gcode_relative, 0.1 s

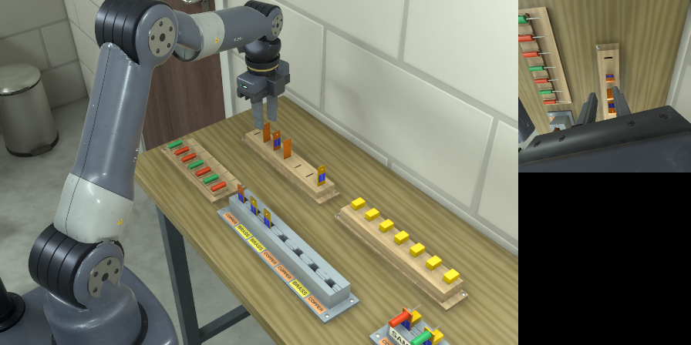R 564 154 99, 0 0 -100, 99 13 0, 30. Base. Camera -112 -703 827, 47 62 -62, 77 -63 -4

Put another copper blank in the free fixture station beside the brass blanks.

G91 G1 X3.5 Y4.2 Z-4.1 A0.1 B-0.1 C-3.4 S29.7
